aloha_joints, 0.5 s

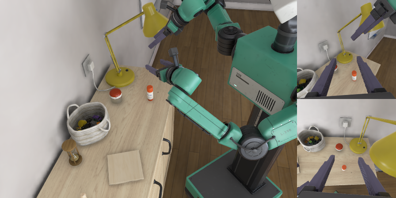R joints 82 121 -39 136 -94 101 62, 289 -408 1156, 42 -53 -74, -77 -64 1, 62. L joints 47 -13 -43 82 -111 63 -35, 354 -301 1127, -6 -94 -32, -100 6 2, 54. Torso joints 761. Camera 769 367 1717, -35 -62 -70, -85 53 -4
[0.828, -0.223, -0.754, 1.434, -1.933, 1.106, -0.604, 0.68, 1.437, 2.108, -0.674, 2.373, -1.646, 1.761, 1.087, 0.77, 0.761]

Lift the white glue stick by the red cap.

[0.952, -0.269, -0.853, 1.273, -1.851, 1.009, -0.636, 0.68, 1.280, 2.074, -0.586, 2.349, -1.639, 1.799, 1.242, 0.77, 0.761]
